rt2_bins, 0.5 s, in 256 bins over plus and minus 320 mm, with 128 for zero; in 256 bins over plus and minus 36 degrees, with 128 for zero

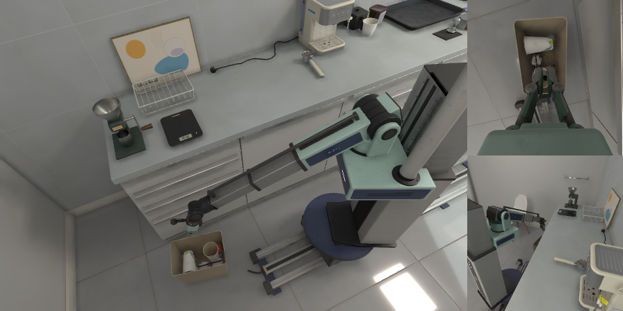R 851 194 512, 33 8 -94, 23 -97 0, 6. Base. Camera 460 754 1815, 11 -64 -76, -99 -6 -10

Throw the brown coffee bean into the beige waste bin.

0 133 134 76 128 129 131 244 128 128 128
